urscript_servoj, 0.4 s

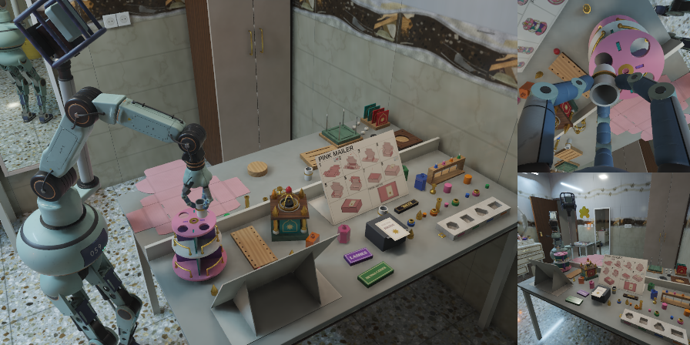R joints -9 24 81 -1 70 -147, 535 78 326, 0 0 -100, -91 42 0, 30, tips 0 -22 146, 21 12 146, -20 11 146. Torso joints 308. Base. Camera 1193 -986 1271, -32 77 -56, 93 36 -4
servoj([-0.1484, 0.4249, 1.4122, -0.0161, 1.2146, -2.5571])
rq_move(201)
set_thumb([0.000, -0.022, 0.146])
set_index([0.021, 0.012, 0.146])
set_middle([-0.020, 0.011, 0.146])
set_torso([0.308])
set_base([0.000, 0.000, 0.0000])

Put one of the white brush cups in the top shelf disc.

servoj([-0.1457, 0.4505, 1.4115, -0.0151, 1.2045, -2.5685])
rq_move(227)
set_thumb([0.000, -0.012, 0.142])
set_index([0.007, 0.003, 0.140])
set_middle([-0.007, 0.004, 0.140])
